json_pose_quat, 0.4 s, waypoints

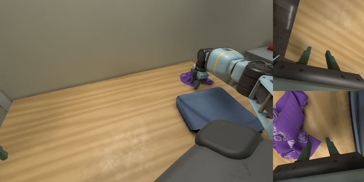R 487 -715 794, 4 -4 -100, -86 50 -5, 46. L 513 196 940, -1 1 -100, 0 -100 -1, 47. Base. Head -35 41. Camera 192 -48 1290, 61 -44 -66, -58 -82 0
{"right": {"position": [0.487, -0.715, 0.794], "rotation": [0.008, -0.499, 0.866, -0.025], "gripper": 0.046}, "left": {"position": [0.513, 0.196, 0.940], "rotation": [0.004, -1.000, -0.001, 0.003], "gripper": 0.047}, "base": [0.000, 0.000, 0.000], "head": [-0.618, 0.721]}

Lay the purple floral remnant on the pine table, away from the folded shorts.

{"right": {"position": [0.487, -0.715, 0.791], "rotation": [0.006, -0.502, 0.864, -0.027], "gripper": 0.038}, "left": {"position": [0.513, 0.195, 0.941]}, "head": [-0.616, 0.722]}
